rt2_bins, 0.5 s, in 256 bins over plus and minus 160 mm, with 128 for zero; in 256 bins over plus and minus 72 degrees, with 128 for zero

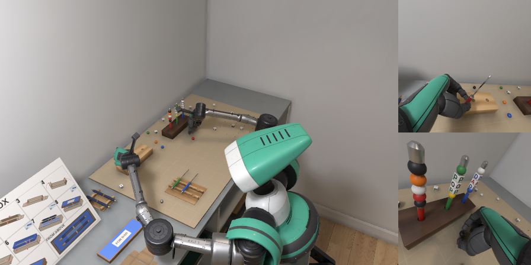R 590 -486 23, 20 7 -98, 34 -94 0, 11, tips 15 28 124, 15 65 125, 6 44 74, -10 40 66, -21 39 60. L 712 -102 113, -1 -77 -64, -100 2 0, 0, tips 15 -37 124, 17 -56 126, 6 -45 63, -11 -42 56, -22 -42 51. Base. Camera 10 905 1092, 29 -76 -58, -93 -36 1

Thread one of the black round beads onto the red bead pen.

0 128 128 128 128 128 128 224 127 128 129 128 128 128 128 128 128 128 128 128 128 128 128 155 126 126 114 129 129 255 129 130 129 127 126 130 128 128 128 128 128 128 128 128 128 128 128 128
